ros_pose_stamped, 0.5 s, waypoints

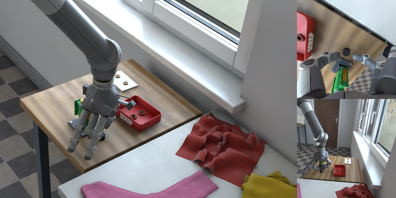R 493 -192 30, 0 0 -100, -100 3 0, 33, tips 0 -29 158, 30 125 157, 0 27 160, -30 120 161. Base. Camera -487 -713 1007, 74 29 -60, 42 -91 8
pose: {position: {x: 0.4931, y: -0.1924, z: 0.0304}, orientation: {x: 0.696, y: -0.718, z: -0.001, w: 0.002}}
gripper: {position: 0.0327}
thumb: {thumb_x: 0.0000, thumb_y: -0.0289, thumb_z: 0.1581}
index: {index_x: 0.0303, index_y: 0.1248, index_z: 0.1569}
middle: {middle_x: 0.0000, middle_y: 0.0271, middle_z: 0.1600}
ring: {ring_x: -0.0303, ring_y: 0.1204, ring_z: 0.1608}
base: {forward: 0.0000, left: 0.0000, turn_left: 0.000}

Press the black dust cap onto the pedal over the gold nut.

pose: {position: {x: 0.4924, y: -0.1906, z: 0.0055}, orientation: {x: 0.696, y: -0.718, z: -0.002, w: 0.003}}
thumb: {thumb_x: 0.0000, thumb_y: -0.0294, thumb_z: 0.1584}
index: {index_x: 0.0303, index_y: 0.1243, index_z: 0.1570}
middle: {middle_x: 0.0000, middle_y: 0.0272, middle_z: 0.1600}
ring: {ring_x: -0.0303, ring_y: 0.1229, ring_z: 0.1582}
